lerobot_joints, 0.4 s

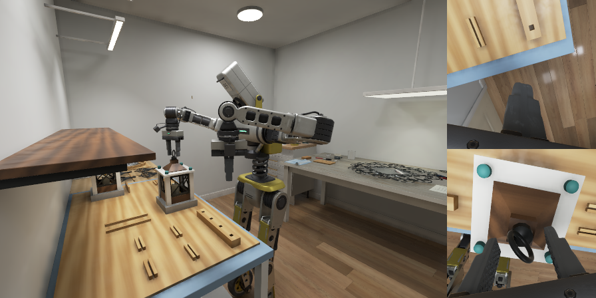R joints 112 38 -100 99 -73 91 -143, 444 -150 288, 0 0 -100, 39 -92 0, 52. L joints 104 64 -90 99 -82 102 95, 434 336 286, 0 0 -100, -87 50 0, 0. Torso joints 484. Base. Camera 795 856 486, -54 -82 -17, -83 55 -1
{"right_j1.pos": 111.6, "right_j2.pos": 37.8, "right_j3.pos": -99.9, "right_j4.pos": 98.5, "right_j5.pos": -72.6, "right_j6.pos": 91.0, "right_j7.pos": -143.3, "right_grip.pos": 47, "left_j1.pos": 104.2, "left_j2.pos": 64.4, "left_j3.pos": -90.0, "left_j4.pos": 98.7, "left_j5.pos": -81.8, "left_j6.pos": 101.7, "left_j7.pos": 95.3, "left_grip.pos": 0, "t1.pos": 483.5, "forward.pos": 0.0, "left.pos": 0.0, "turn_left.pos": 0.0}

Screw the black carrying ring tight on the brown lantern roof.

{"right_j1.pos": 110.7, "right_j2.pos": 37.9, "right_j3.pos": -98.9, "right_j4.pos": 98.5, "right_j5.pos": -73.2, "right_j6.pos": 91.6, "right_j7.pos": -143.8, "right_grip.pos": 0, "left_j1.pos": 104.2, "left_j2.pos": 64.4, "left_j3.pos": -90.0, "left_j4.pos": 98.7, "left_j5.pos": -81.8, "left_j6.pos": 101.7, "left_j7.pos": 95.3, "left_grip.pos": 0, "t1.pos": 483.5, "forward.pos": 0.0, "left.pos": 0.0, "turn_left.pos": 0.0}
